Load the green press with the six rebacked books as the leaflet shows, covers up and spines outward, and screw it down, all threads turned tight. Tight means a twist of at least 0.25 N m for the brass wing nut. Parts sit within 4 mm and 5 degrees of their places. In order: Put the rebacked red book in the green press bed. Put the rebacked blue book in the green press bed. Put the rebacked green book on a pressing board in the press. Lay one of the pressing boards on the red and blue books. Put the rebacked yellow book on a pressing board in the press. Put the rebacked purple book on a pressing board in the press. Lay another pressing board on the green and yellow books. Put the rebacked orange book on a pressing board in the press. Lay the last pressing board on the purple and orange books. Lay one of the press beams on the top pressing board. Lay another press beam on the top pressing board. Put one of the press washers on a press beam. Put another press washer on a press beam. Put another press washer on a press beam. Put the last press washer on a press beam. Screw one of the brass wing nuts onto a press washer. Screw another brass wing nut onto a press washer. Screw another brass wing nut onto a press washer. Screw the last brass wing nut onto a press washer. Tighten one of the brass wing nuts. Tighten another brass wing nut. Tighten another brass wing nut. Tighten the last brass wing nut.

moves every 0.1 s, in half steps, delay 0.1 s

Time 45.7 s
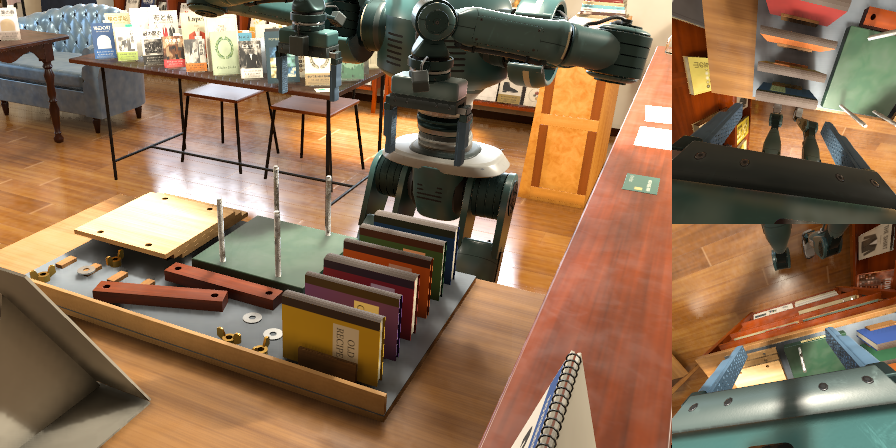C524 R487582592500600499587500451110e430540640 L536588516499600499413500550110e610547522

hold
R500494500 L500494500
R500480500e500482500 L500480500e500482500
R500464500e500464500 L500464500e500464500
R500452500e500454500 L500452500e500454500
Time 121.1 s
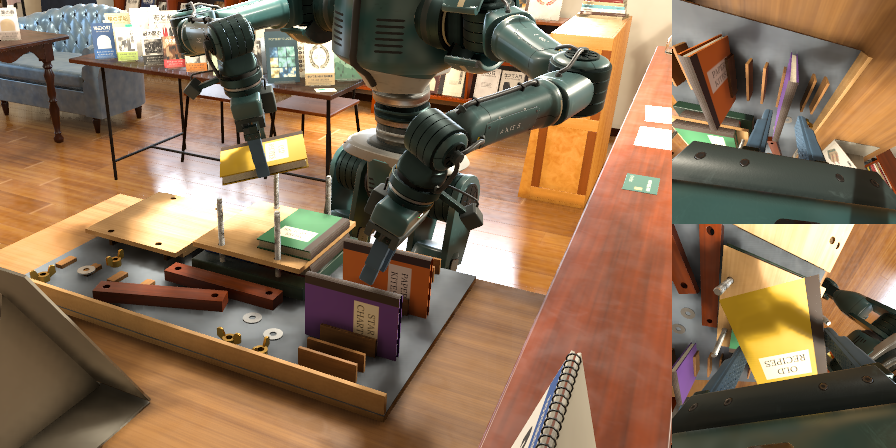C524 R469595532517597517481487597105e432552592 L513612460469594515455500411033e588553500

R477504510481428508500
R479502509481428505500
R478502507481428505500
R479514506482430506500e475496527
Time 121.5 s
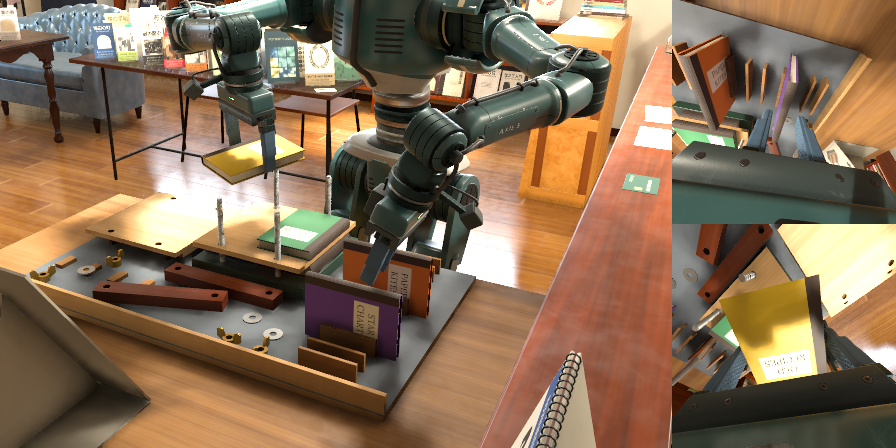C524 R464596534505600508434497575105e428552596 L513612460469594515455499411033e588553500

R482532506484438505500
R488558504488456504500
R494590502496478501500
R500596500
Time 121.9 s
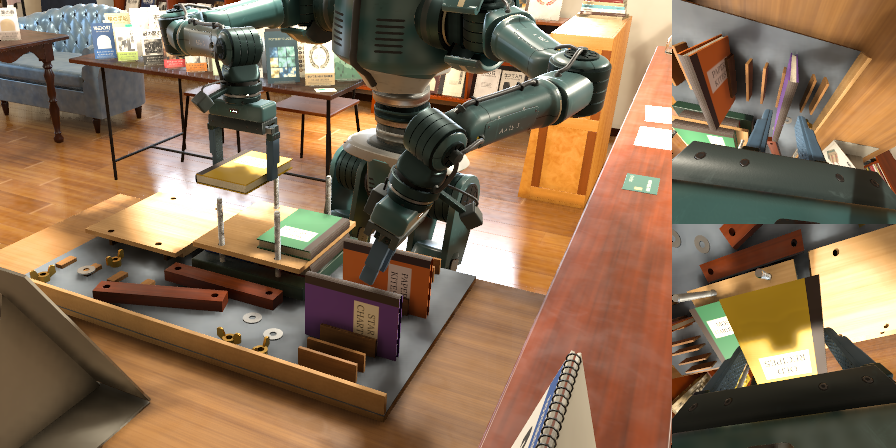C524 R461605535500600499411500545105e424554601 L513611460469594515455499411033e588553500

R500574500e508546507
R500542500
L500500500
R500502500
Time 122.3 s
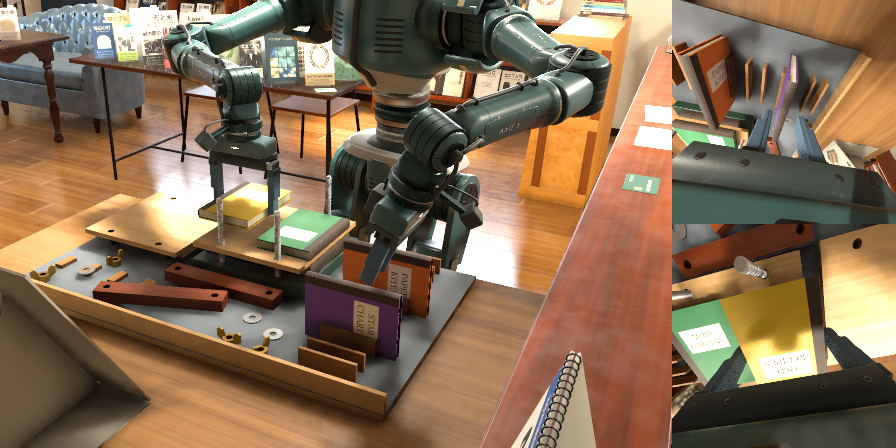C524 R460619535500600499410501544105e425563602 L513611460469594515455499411033e588553500

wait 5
R500496500
hold
hold
hold
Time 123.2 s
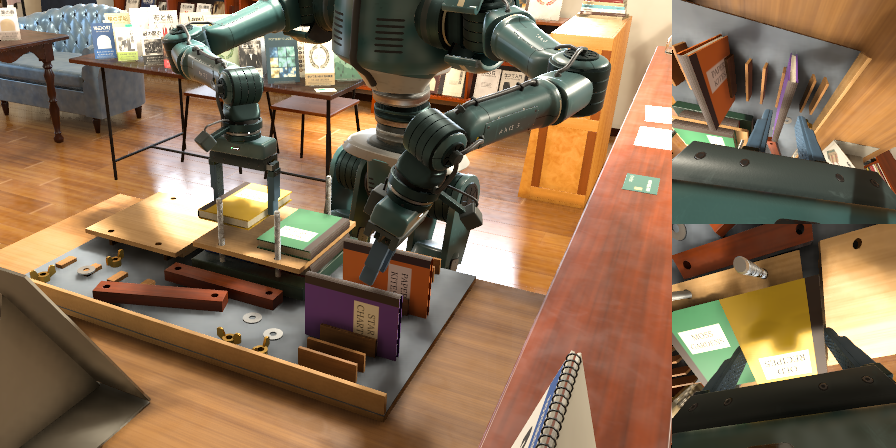C524 R460618535500600499410501544105e425563602 L513612460469594515455499411033e588553500

R500508500498500501500 L500522500
R501518502 L501544502
R501526502 L501556502
R500524500 L502550499
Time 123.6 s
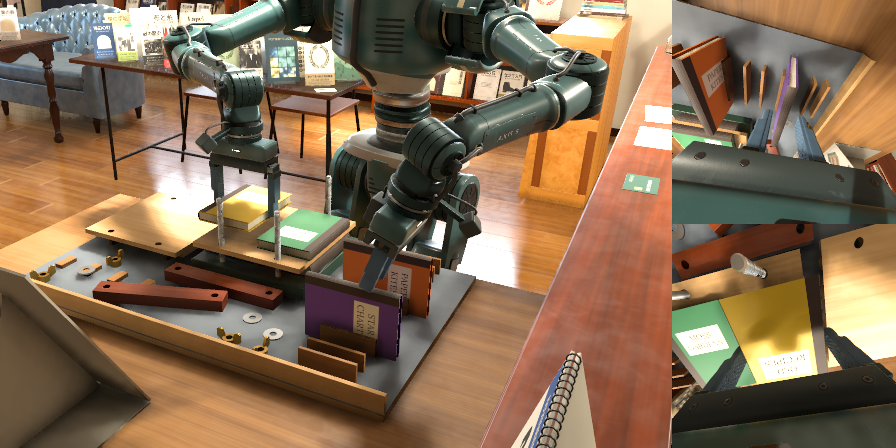C524 R460620535500600499410500544105e425564602 L513616460469594515455499411033e587555500

R502524499 L502530499
R502520499 L500510500
R500512500
hold
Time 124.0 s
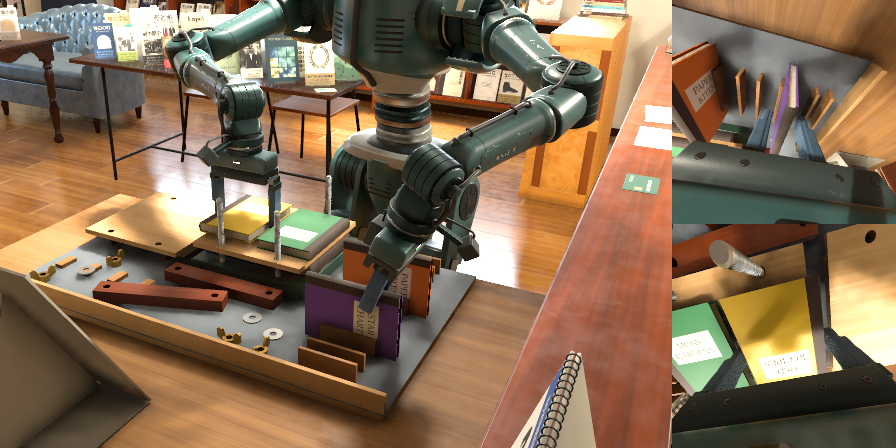C524 R461626535500600499410500544105e426567602 L513623460469594515455499411033e586558500

hold
R500498500500500500510 L500500500500500500467
hold
hold
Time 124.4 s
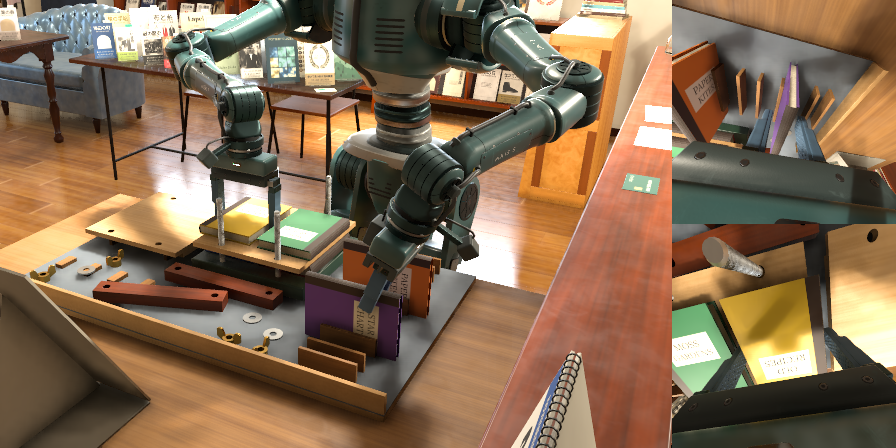C524 R460626535500600499410500544107e426567603 L513623460469594515455499411031e586558500

hold
hold
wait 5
R500502500
hold
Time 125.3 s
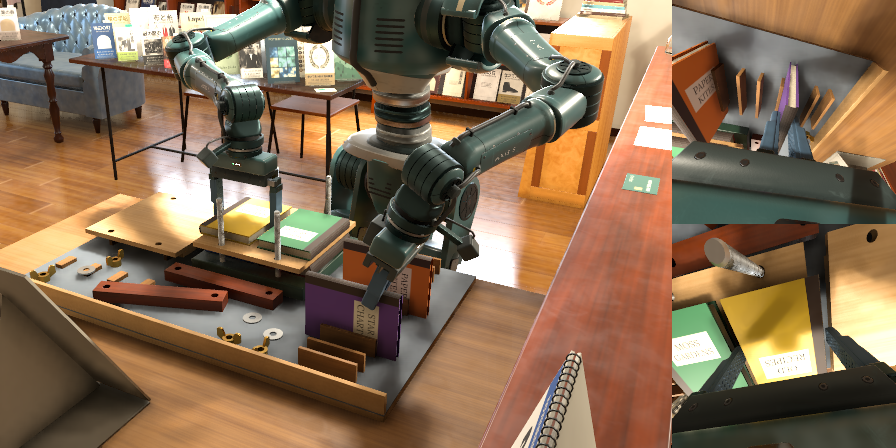C524 R460626535500600499410500544110e426567603 L513623460469594515455499411013e586558500

hold
hold
R501494502495500491500
R502488503492500483500
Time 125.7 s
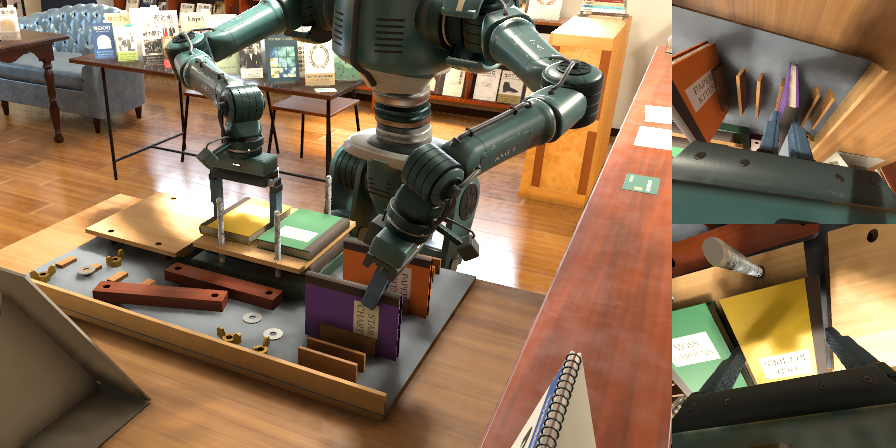C524 R461626535500600498410501544110e426567603 L513623460469594515455499411013e586558500

R505486503492502483500
R510490500495500487500
R512494496497500492500
R513496495499500496500
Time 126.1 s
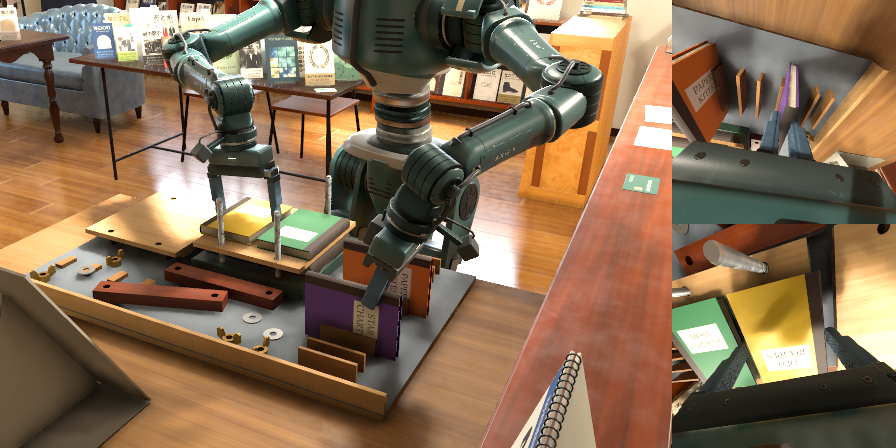C524 R462624535511599493411513544110e424568607 L513623460469594515455499411013e586558500

R504484499
R492470503
R490460503
R496460501
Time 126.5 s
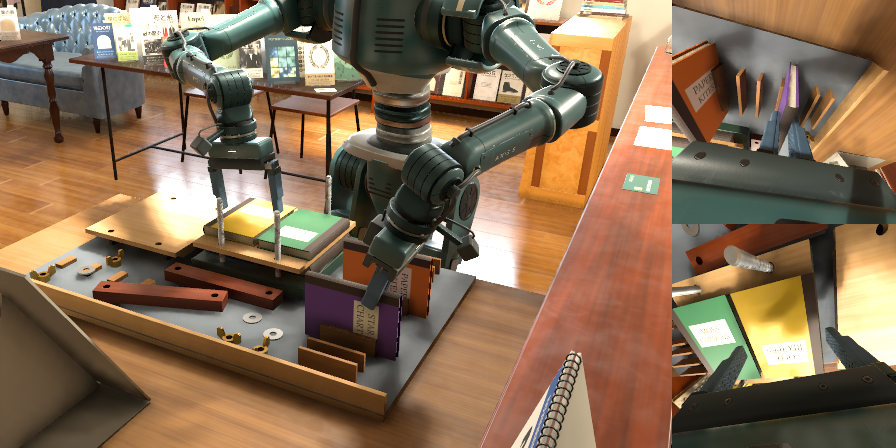C524 R462619535512599493411514544110e423567607 L513623460469594515455499411013e586558500

R500474500
R498490501
hold
hold
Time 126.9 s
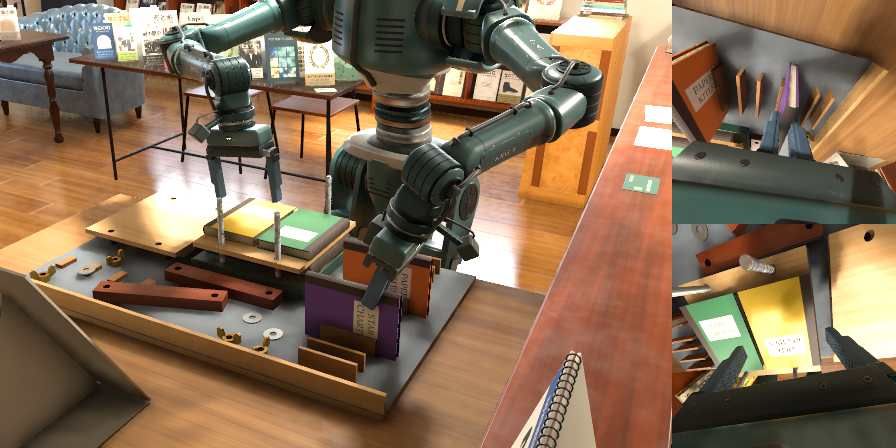C524 R462615535512599493411514544110e422565607 L513623460469594515455499411013e586558500

R493494498502512499500 L500482500
R484484495503528498500 L500458500
R471472495506550498500 L499428498
R459464496508568497500 L500408500
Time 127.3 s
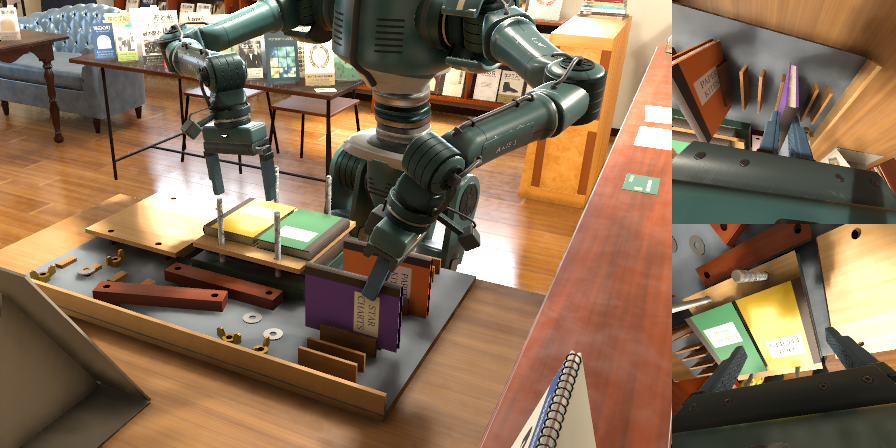C524 R460613534513599493418514556110e422564607 L513617460469594515455499411013e587556500

R447456493509586495500e486476508 L500400500e506460498
R440456491511598494500 L500404500
R436478489508606491500 L500424500
R435508488506608488500 L500448500
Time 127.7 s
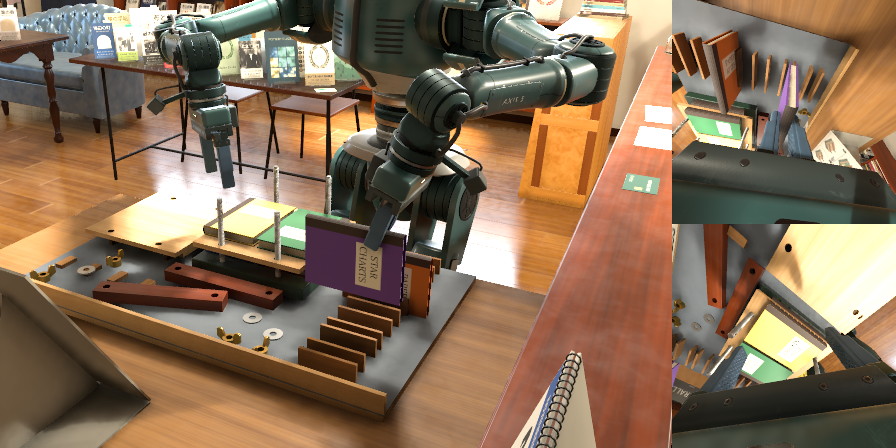C524 R448604533512599492469512594110e420560609 L513597460469594514455499411013e589549500

R433530486503608488500 L498476501
R433538486500608487500e491520525 L498492501
R433540489499610486500
R433540489497608487500
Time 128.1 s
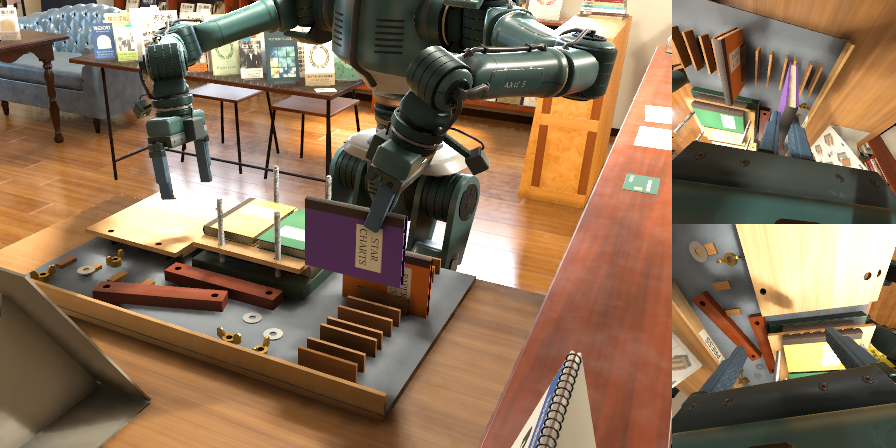C524 R434610530513598483547509588110e418563613 L513593460469594515455499411013e589547500

R432538487494608489500
R429538487491608492500
R427538488489608493500
R430536489489604493500e502514509
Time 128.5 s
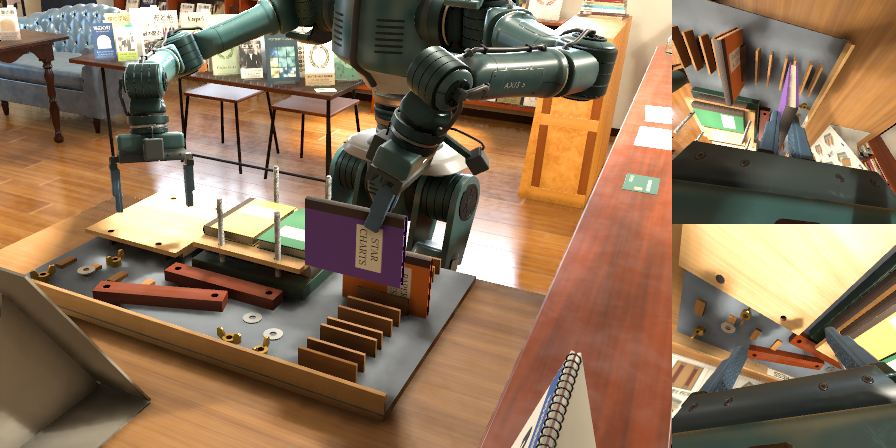C524 R420618527503596472596505529110e417569618 L513593460469594515455499411013e589547500

R437530491489592496500
R448526495490578497500
R465520497493556498500
R478512497496536498500 L500498500
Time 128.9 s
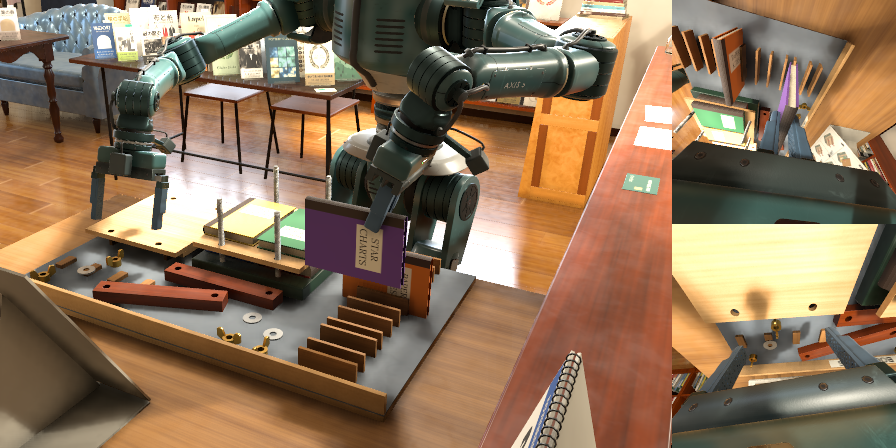C524 R407624525488594468594501466110e418572619 L513593460469594515455499411013e589547500

R489504499497518500500
hold
R498500501500500500500
hold
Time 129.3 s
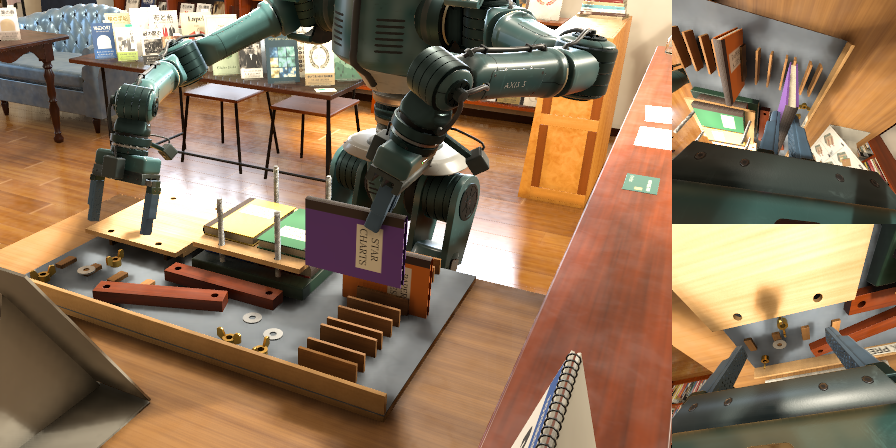C524 R405625525485593468589499455110e419573618 L513593460469594515455499411013e589547500

hold
hold
R500518500
R501536502
R503544508
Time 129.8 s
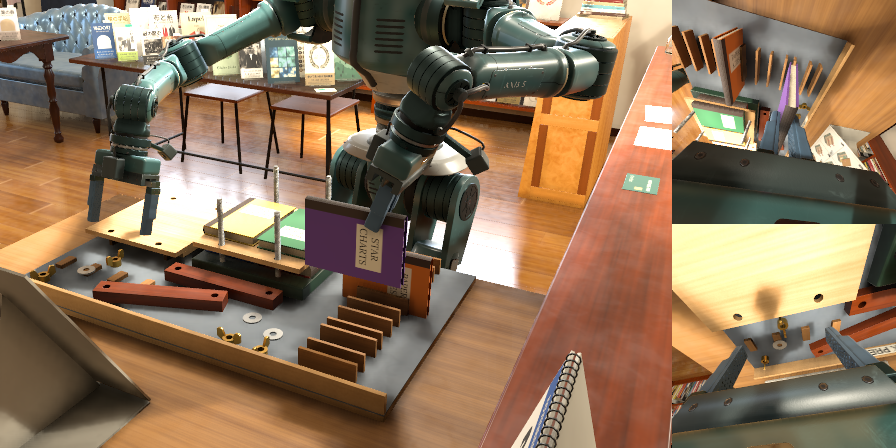C524 R405626525485593468590499456110e419574618 L513593460469594515455499411013e589547500

R505536513
R516522533
R525506552
R530502565
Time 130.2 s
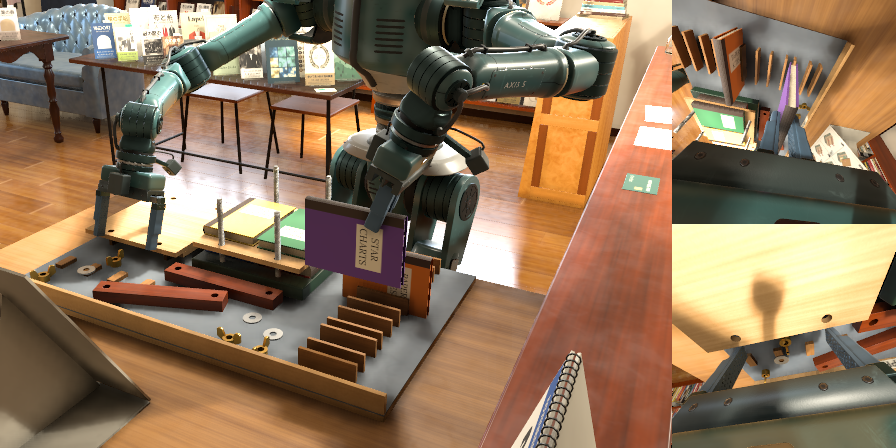C524 R406633528485593468590499456110e419577621 L513593460469594515455499411013e589547500

R530502565
R527502557e485498552
R523502543
R513502523
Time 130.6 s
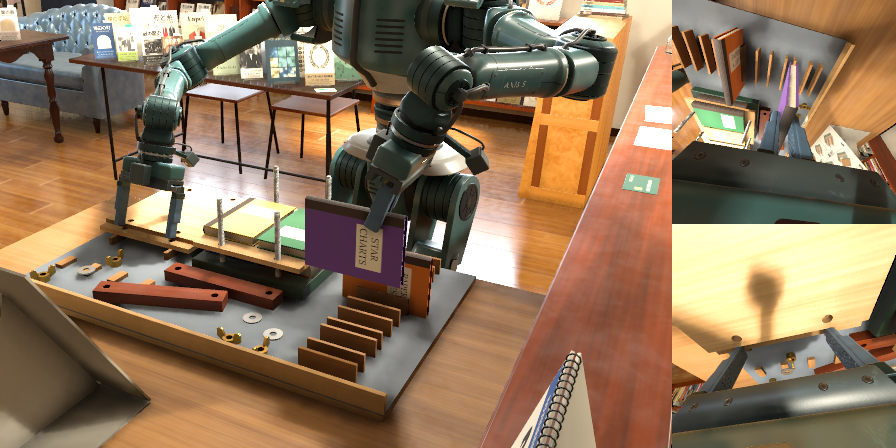C524 R412634541485593468590499456110e416578634 L513593460469594515455499411013e589547500

hold
hold
hold
R498480501500500500460
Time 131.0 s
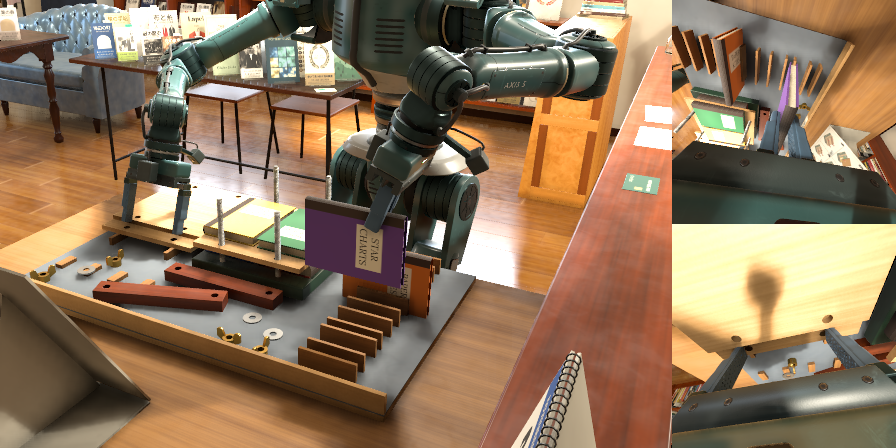C524 R414634544485593468590499456110e415578637 L513593460469594515455499411013e589547500

R498458501499496506460
R499450506496486524460
R503460513493474543460
R504470522492468557460
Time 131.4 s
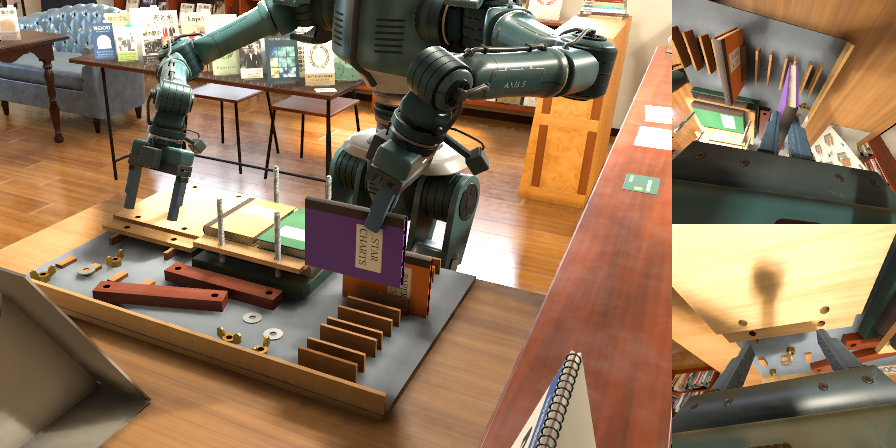C524 R414626545477591465592509462083e414576638 L513593460469594515455499411013e589547500

R506474523491466560460
R507476525491464560460
R507476522491464563461
R510476523491464563500
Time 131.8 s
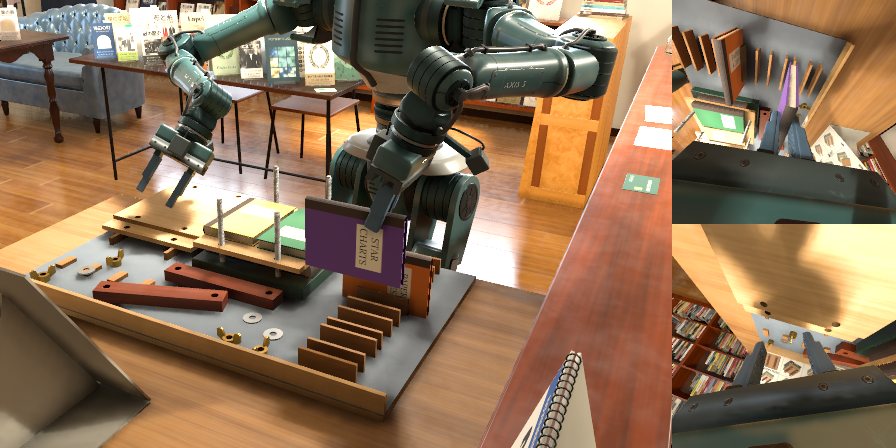C524 R415621550451572450586547483047e412575645 L513593460469594515455499411013e589547500

R510474523491466563500e498498537
R513474523490466561500
R514472522490464561500
R517474525491464563500
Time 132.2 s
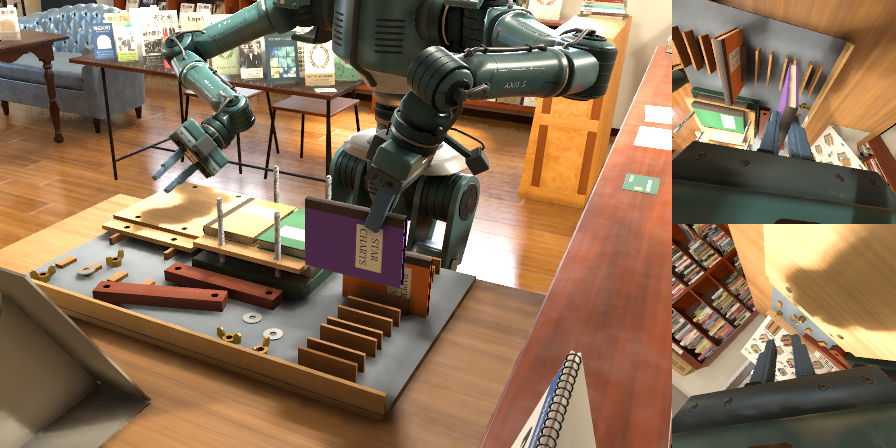C524 R417616555440542432559580497022e412575653 L513593460469594515455499411013e589547500

R517474525491464563500
R520474522491464560500
R519476521490468556500
R516482518492474545500e500486526
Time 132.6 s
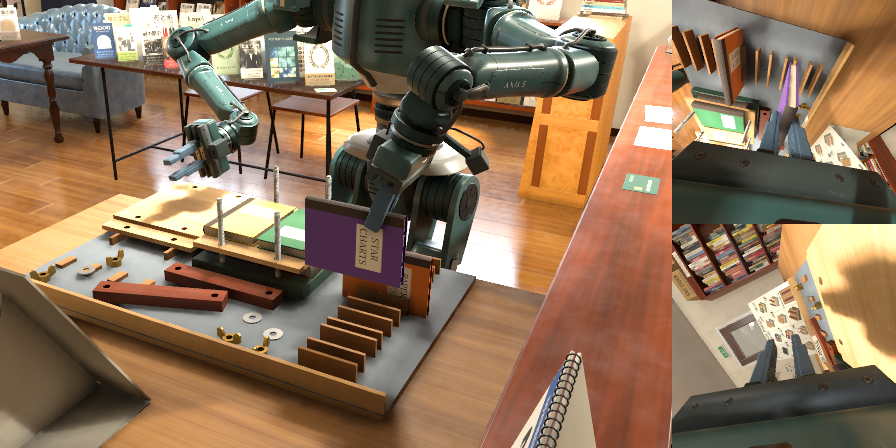C524 R421611560447511416519598501022e413574663 L513593460469594515455499411013e589547500

R513488513495482529500
R506494505497492515500
R501498502
hold
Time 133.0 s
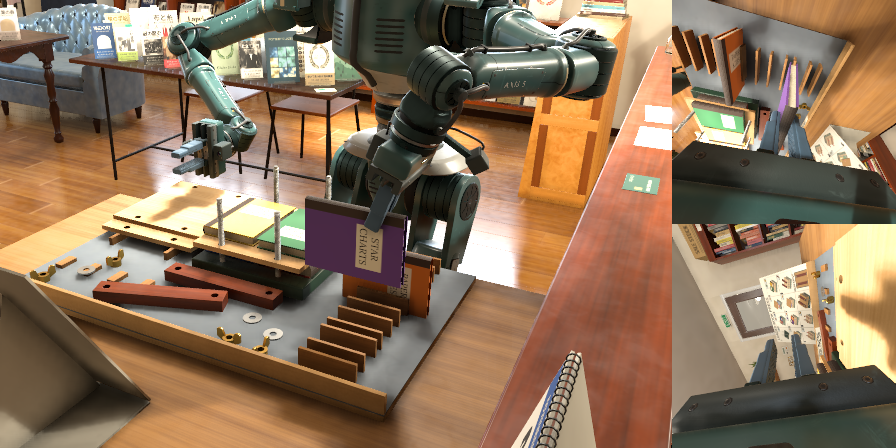C524 R423609562455499411500600499022e413572667 L513593460469594515455499411013e589547500

R499498498500500500500
B499499501
B492495505
B481488514
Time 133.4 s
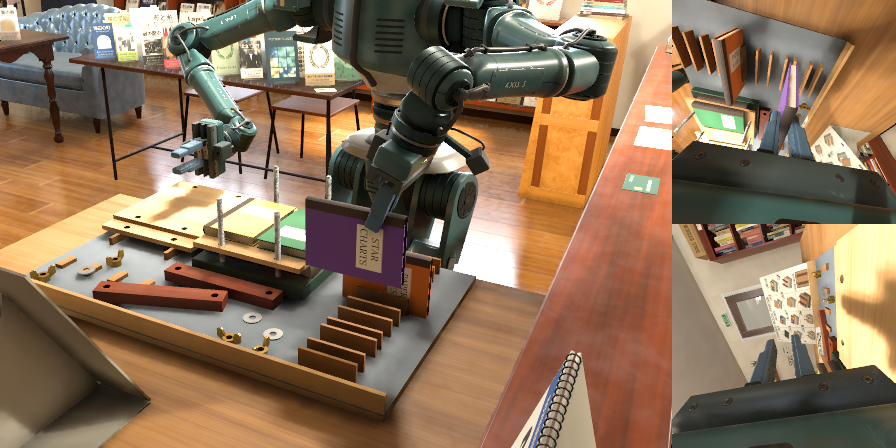C524 R423609562456499410500600499022e413572667 L513593460469594515455499411013e589547500

R501498504 B468480524
B458473532
B452469536
B451468536
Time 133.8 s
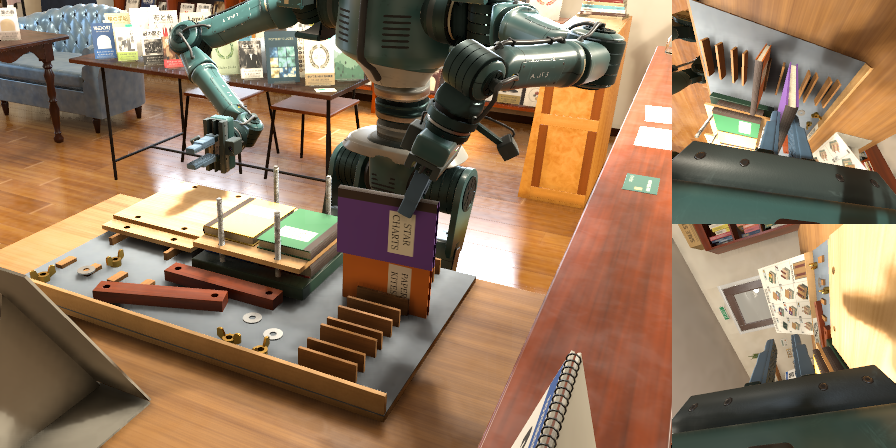C524 R430609571462499407500600499022e412572673 L528593476468594512462499408013e598547517

B455471533
B464477527
B477485518
L499502496503500500500 B491493508
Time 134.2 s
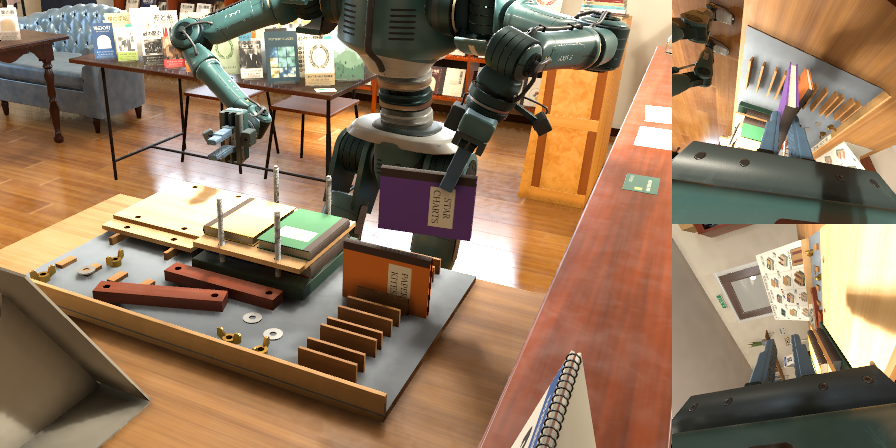C524 R438608583471499404500600499022e411572683 L543592497467594509470499404013e611547546

hold
hold
L502500499
hold
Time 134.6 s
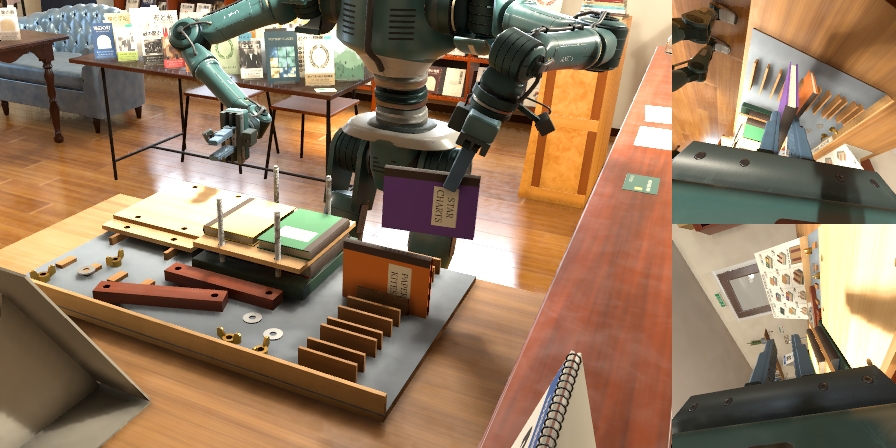C524 R438609583471499404500600499022e410572685 L544593497467594510471500404013e612547550

hold
hold
R509500521500508500500
R517504545500516500500
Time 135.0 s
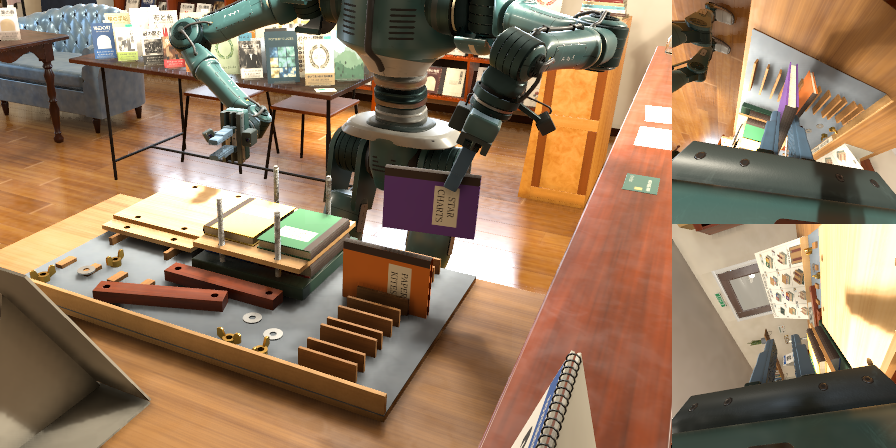C524 R438609583471499404500600499022e410572684 L544593498467594510471500404013e612547550

R521526562500524500500
R519554564500524500500
R507590545500516500500e527554486
R496612521e527550479
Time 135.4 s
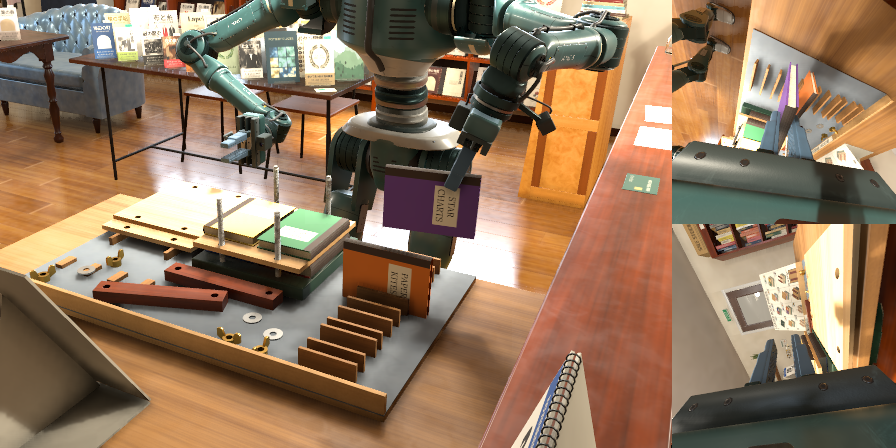C524 R442617596457499410500600499022e413579686 L544593498467594510471500404013e612547550

R491600507e524542479
R494572505
R497534502
R498512501
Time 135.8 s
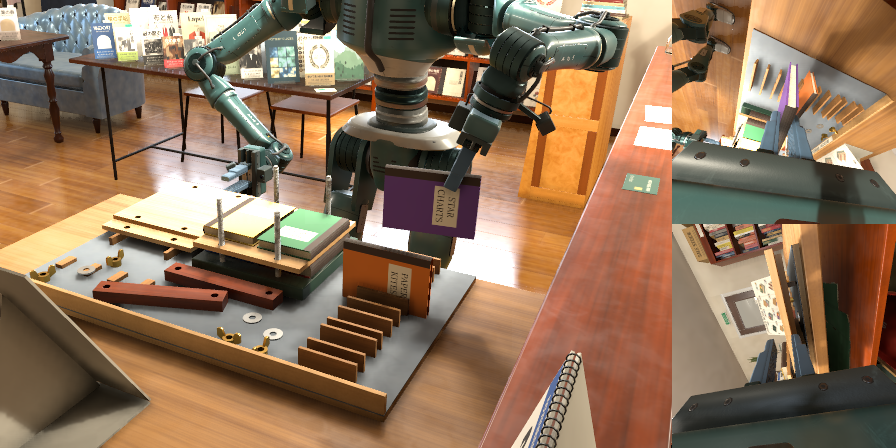C524 R440635597455499410500600499022e418588682 L544593498467594510471500404013e612547550

hold
R499500498
hold
hold
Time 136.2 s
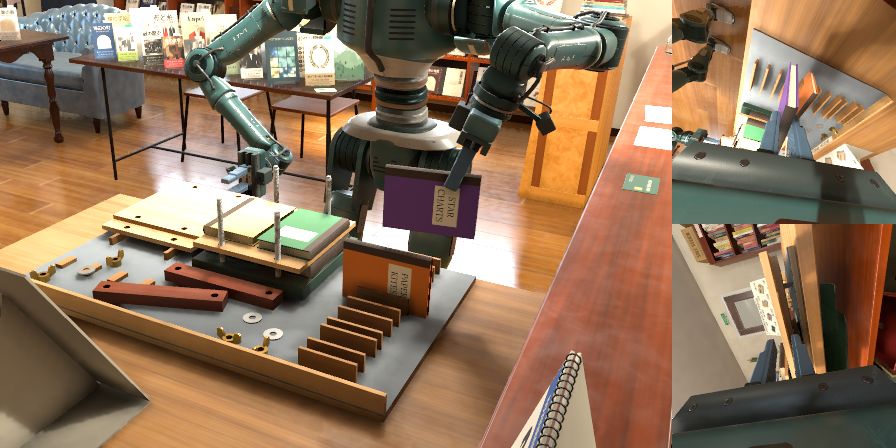C524 R440635597455499411500600499022e419589682 L544593498467594510471500404013e612547550

hold
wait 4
R493500488
R488500474
R485500468
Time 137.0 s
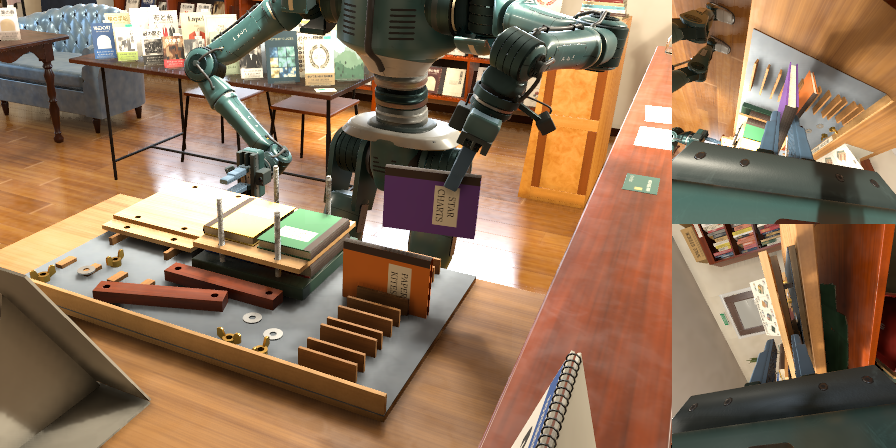C524 R439635595455499411500600499022e419588682 L544593498467594510471500404013e612547550

R487500470
R486500473
R487500477
R492500486
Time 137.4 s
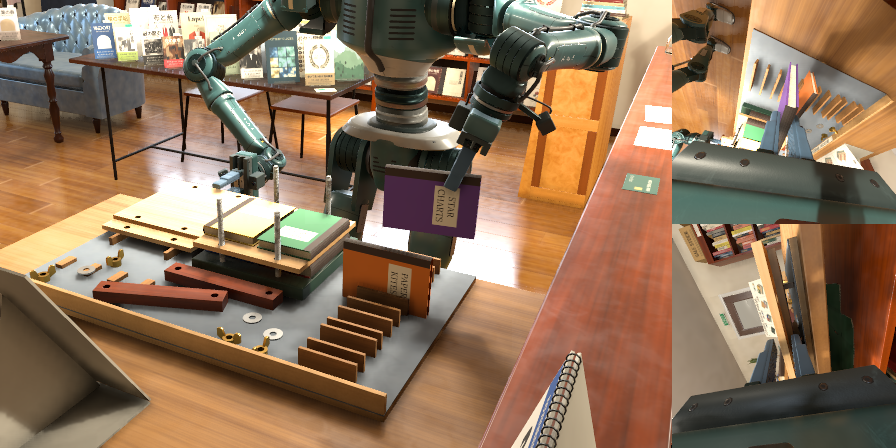C524 R436635589455499411500600499022e419588679 L544593498467594510471500404013e612547550

hold
hold
R501500502500500500478
hold
hold
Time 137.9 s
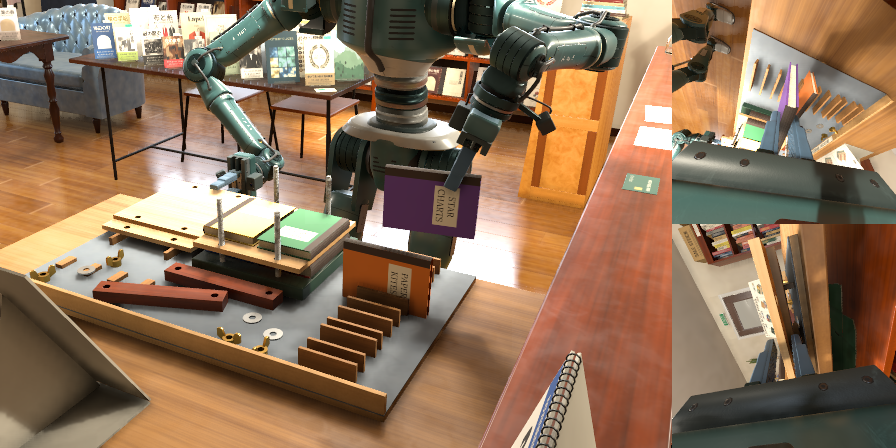C524 R436635588455499411500600499022e419588678 L544593498467594510471500404013e612547550

R500500500
hold
hold
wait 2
R499480498
